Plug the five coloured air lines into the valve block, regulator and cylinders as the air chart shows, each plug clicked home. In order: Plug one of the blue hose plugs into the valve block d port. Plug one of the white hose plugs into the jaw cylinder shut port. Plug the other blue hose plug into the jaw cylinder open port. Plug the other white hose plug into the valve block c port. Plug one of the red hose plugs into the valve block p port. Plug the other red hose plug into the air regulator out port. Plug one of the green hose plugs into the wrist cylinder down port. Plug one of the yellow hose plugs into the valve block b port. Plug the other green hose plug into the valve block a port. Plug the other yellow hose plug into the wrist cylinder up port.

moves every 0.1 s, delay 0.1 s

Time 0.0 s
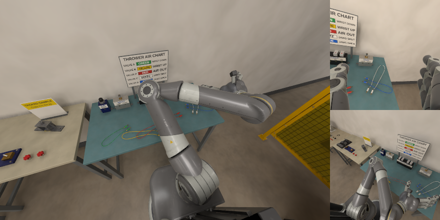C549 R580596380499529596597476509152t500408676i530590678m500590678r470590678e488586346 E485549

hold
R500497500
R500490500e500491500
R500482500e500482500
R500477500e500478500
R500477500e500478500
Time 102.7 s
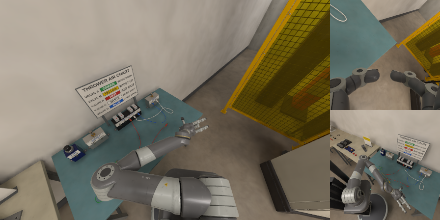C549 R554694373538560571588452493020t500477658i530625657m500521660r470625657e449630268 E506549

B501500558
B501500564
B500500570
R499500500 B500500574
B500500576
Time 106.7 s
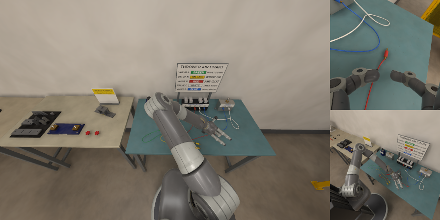C549 R614714372571569513534482408020t500477658i530625657m500521660r470625657e500596337 E506549

R517513500502509501500
R511508500501505501500
R504504500501502501500
hold
R500500500500500500500
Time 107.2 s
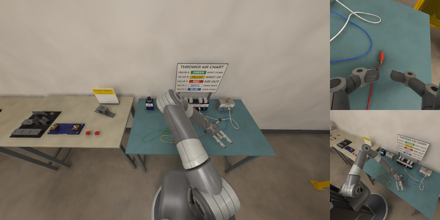C549 R619718372571570507525485404020t500477658i530625657m500521660r470625657e508597341 E506549

hold
R501500500
R504503501
R508507502
R514513504
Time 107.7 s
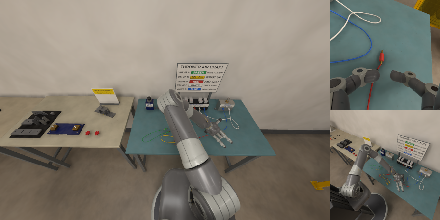C549 R621719372571570507525485404020t500477658i530625657m500521660r470625657e510598343 E506549

R519517505
R520518505
R519517505
R514515503
R509512502
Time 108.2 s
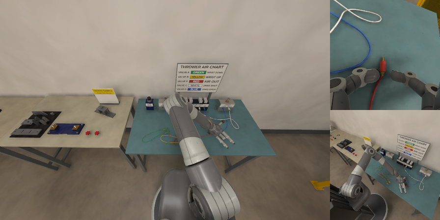C549 R631729375571570507524484404020t500477658i530625657m500521660r470625657e518609348 E506549

R505507502500499500500
R503504500
hold
hold
hold
Rt500504500m500496500
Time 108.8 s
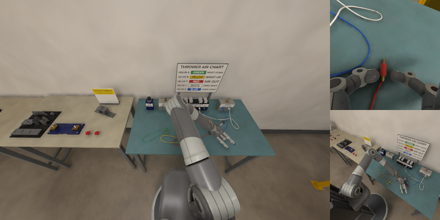C549 R633731375571570507525484405020t500477658i530625657m500521660r470625657e519611349 E506549

R499500501t500505500m500495500
hold
Rt500504500m500495500
Rt500503500m500495500
Rt500503500m500495500
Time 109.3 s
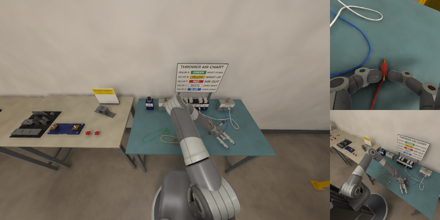C549 R632731375571570507525484405008t500482658i530625657m500514660r470625657e519611349 E506549

Rt500504500m500495500
Rt500502498m500495497r500499501
Rt500509494i500497503m500484490r500494505
Rt500516489i500493506m500474481r500493506
Rt500519487i500491508m500471478r500492506
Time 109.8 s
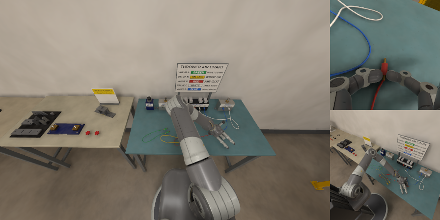C549 R632731375571570507525484405006t500483658i530622659m500512660r470620661e519611349 E506549

R500499500t500520487i500492506m500470478r500492506
R500496500t500521486i500492506m500470478r500492506
R499493500i500493505r500492505
R496489501499499500500t500521485r500492505
R490485502499498500500r500492505
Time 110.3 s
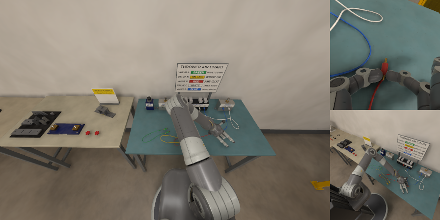C549 R632728376571570508526484405005t500483659i530607671m500512660r470608669e518608348 E506549

R480484506499496499500i500501499r500492505
R471485510498494499500r500492505
R462487513498492499500r500493504
R457489514498491499500
R454490515498490499500
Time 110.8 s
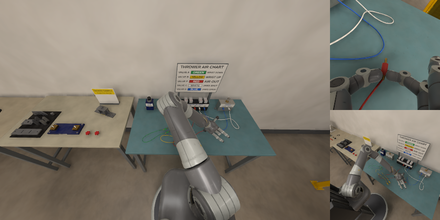C549 R614720381571569515538481409005t500483659i530603673m500512660r470598675e505600341 E506549

R453491515497490499500
R453491516497490499500
R453492516498490499500
R452495515498490498500
R452497515498490498500
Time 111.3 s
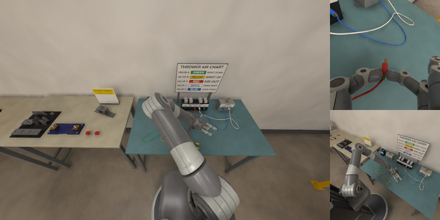C549 R587716390568568525554475420005t500483659i530603674m500512660r470597676e491593331 E506549

R452498517498490498500
R453500516498490498500
R453500515499489498500e481501484
R452500516499489498500e481502484
R452500516498490498500t500521484m500471479e486501487
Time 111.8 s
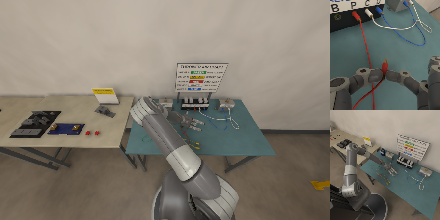C549 R560715399565567537568470433005t500483659i530603674m500512660r470597676e482592322 E506549

R453501516498490498500e488500488
R453501515499489498500
R453500515499489498500
R452500516498490499500
R453500517498490499500
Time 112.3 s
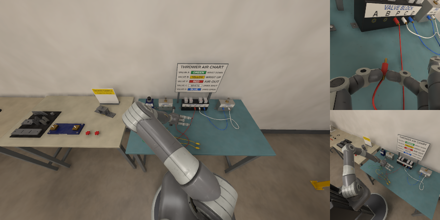C549 R533715408559566547579465449005t500483659i530603674m500512660r470597676e477592317 E506549

R453500516499489498500
R452500515499489498500e492506494
R452500515499489498500e494506496
R452501515499489498500e495506497
R452501514499489498500e495508498
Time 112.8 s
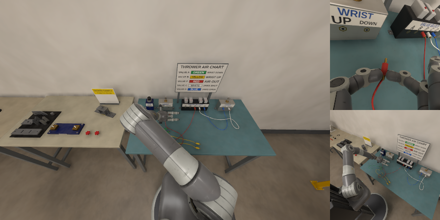C549 R506716417551565556586460467005t500483659i530603674m500512660r470597676e475594315 E506549

R452501513499489498500e494510498
R452502511499489498500e494510498
R451503511500489498500e494512498
R451503511500489498500e494514499
R452502511500489498500e495514500
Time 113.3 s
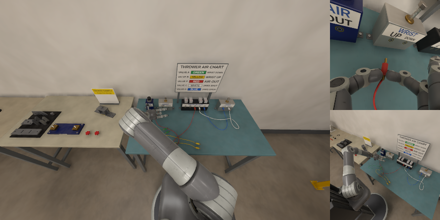C549 R478717424542564565589456486005t500483659i530603674m500512660r470597676e472601315 E506549

R457503512500490498500m500471480e496516501
R464505513500492499500
R473506513500494500500
R483506513500495500500
R492505511
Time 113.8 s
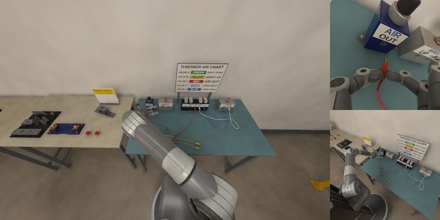C549 R460719431535563570588453499005t500483659i530603674m500512660r470597676e472610318 E506549

R498504507
R500502503
hold
hold
Rt500522483i500507495r500509495
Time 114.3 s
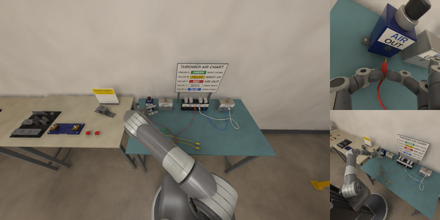C549 R459721433534563570588453499005t500483659i530603674m500512661r470597676e473612319 E506549

Rr500518489
Rr500518489
Ri500507495r500517488
Rr500514489
Rr500510491
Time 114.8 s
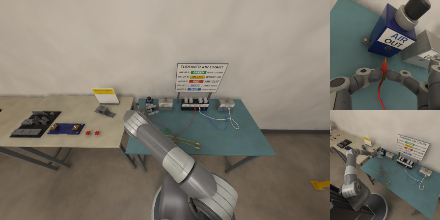C549 R459721433534563570588453499005t500483659i530604673m500512661r470621661e473612319 E506549

Rt500521484i500507495
Rr500503497
hold
hold
R501500504
R503499507500500499500
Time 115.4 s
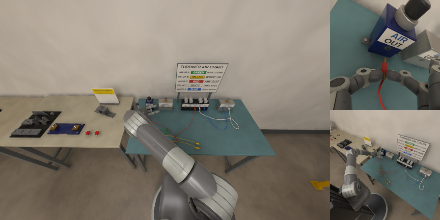C549 R459721433534563570589453499005t500484659i530604673m500512661r470624658e473612320 E506549

R505499511
R504499513501499500500
R502499513
R502499512
R501499510
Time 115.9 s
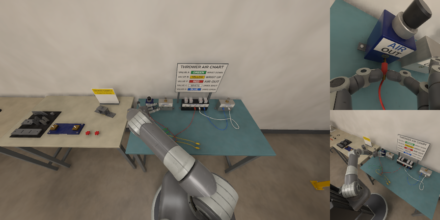C549 R461720440534562571588453500005t500484659i530604673m500512661r470624658e476616324 E506549

R501499508
R501498509
R501498511
R502499512
R503498514
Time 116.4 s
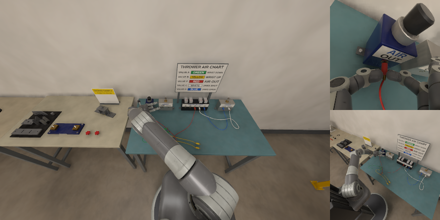C549 R461720444534563570588453500005t500484658i530604673m500513661r470624658e478618327 E506549

R504498514
R503498514
hold
hold
hold
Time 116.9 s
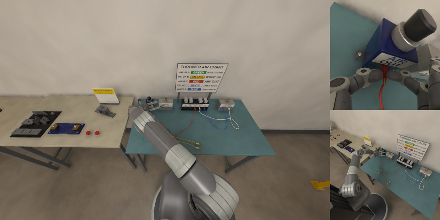C549 R461720446534563570588453500005t500484658i530604673m500513662r470624658e480620328 E506549

hold
hold
hold
R502499503
R501499502
R501499500
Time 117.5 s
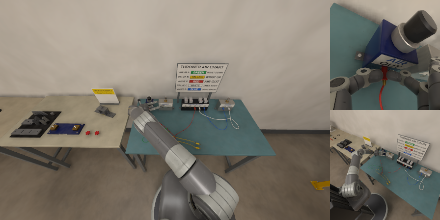C549 R461720446534562571588453500005t500484658i530604673m500513662r470624658e480620328 E506549

R500499499
R500499498
hold
R500500498
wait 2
Rt500511493i500504498m500483490r500502498
R500499499t500499500i500501500m500499500r500501500
Rt500498500m500501500
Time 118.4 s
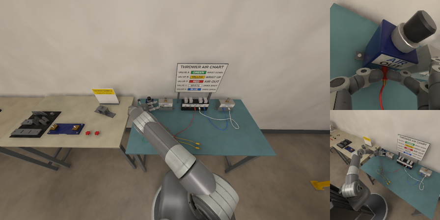C549 R461720446534562571588453499005t500484659i530606672m500513662r470624658e479620327 E506549

Rt500497500i500498501m500503500
Rt500496500m500505500
R500500500t500493500i500507496m500509500
R500500500500501500500t500495500i500513492m500507499
Ri500518487m500504498
